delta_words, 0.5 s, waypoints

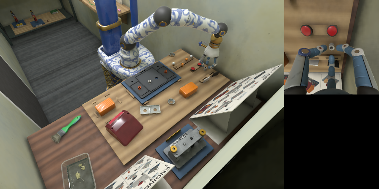R 410 752 835, -1 100 0, 99 1 15, 30, tips 0 -23 147, 20 11 146, -20 11 146. Base. Camera 1574, -2 79 62, 100 2 0

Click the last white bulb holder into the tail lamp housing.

R down 18 near 1 tipaway 0 open 1t500500500i500500500m500500500 B500500500
